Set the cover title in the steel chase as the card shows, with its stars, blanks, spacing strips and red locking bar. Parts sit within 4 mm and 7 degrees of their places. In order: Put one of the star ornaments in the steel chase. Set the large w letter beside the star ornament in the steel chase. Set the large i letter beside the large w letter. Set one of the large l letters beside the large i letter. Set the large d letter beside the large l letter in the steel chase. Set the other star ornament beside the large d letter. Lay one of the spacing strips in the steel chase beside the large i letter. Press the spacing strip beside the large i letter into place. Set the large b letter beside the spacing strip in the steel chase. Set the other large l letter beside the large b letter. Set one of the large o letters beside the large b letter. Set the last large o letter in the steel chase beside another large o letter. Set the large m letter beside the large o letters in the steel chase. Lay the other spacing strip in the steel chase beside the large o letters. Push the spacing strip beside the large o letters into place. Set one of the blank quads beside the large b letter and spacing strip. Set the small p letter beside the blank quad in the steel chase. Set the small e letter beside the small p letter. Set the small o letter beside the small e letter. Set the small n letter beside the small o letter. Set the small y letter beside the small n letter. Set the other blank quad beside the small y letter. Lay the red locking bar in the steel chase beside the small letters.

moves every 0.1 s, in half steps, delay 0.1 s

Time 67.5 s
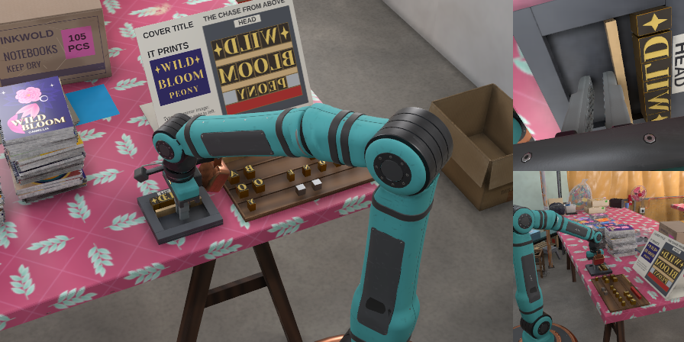C543 R455847592498600505458495591012

R491498520
R492498518
R496498514
R500496504
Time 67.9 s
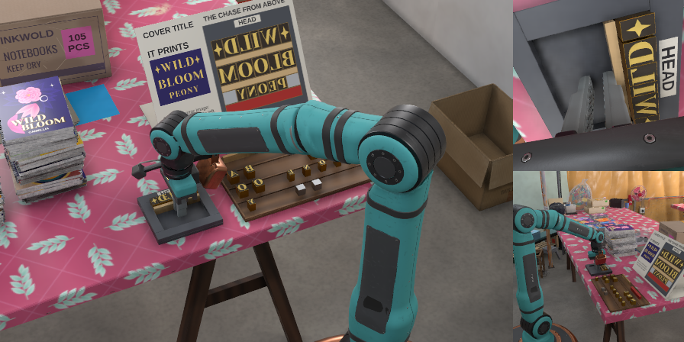C543 R453848595498600505458495591012

R503496499
R503496497
hold
hold
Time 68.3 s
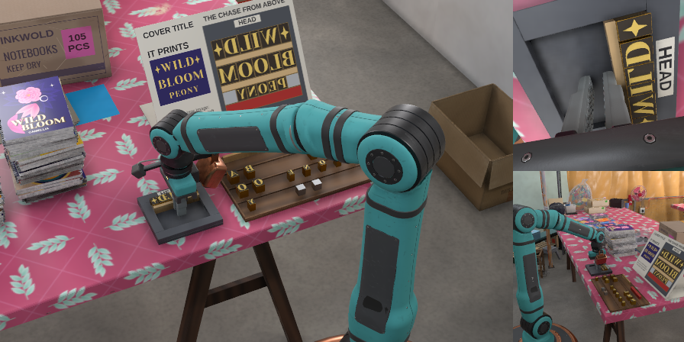C543 R453847595498600505458495591012

hold
R503488499
R503476499
R503464499
R504456500
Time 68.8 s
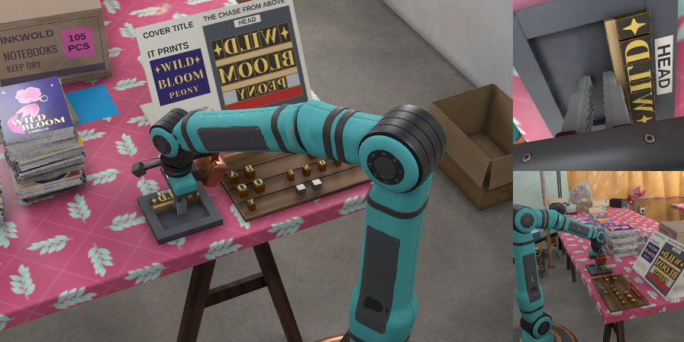C543 R454846595498600505458495591012

R514460508
R528468521
R552476539498500499500
R573478556498500499523
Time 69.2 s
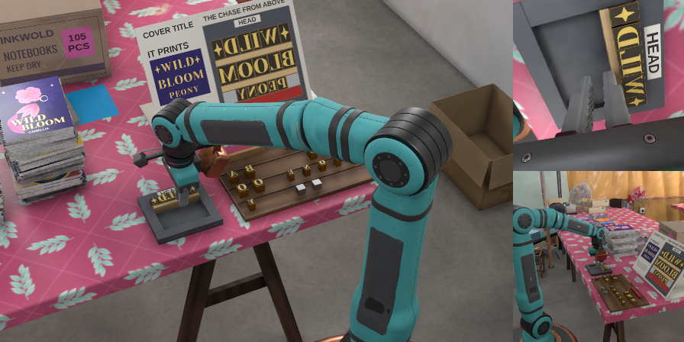C543 R456840597498600505458495591012

R591480570496500498500
R603482578
R609488583
R610494586499500497500
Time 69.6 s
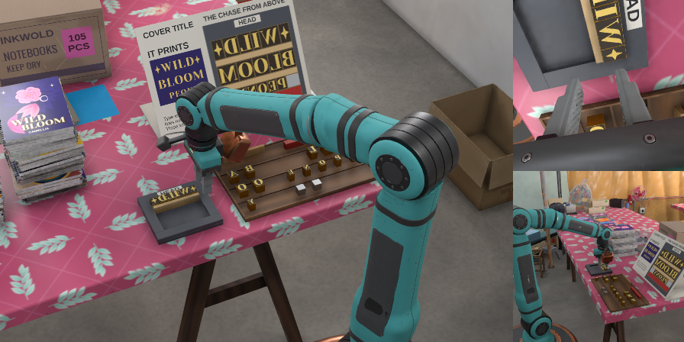C543 R469838607498600503458497591035

R606500582499500497500
R599504576497500497500
R584508565
R569508551
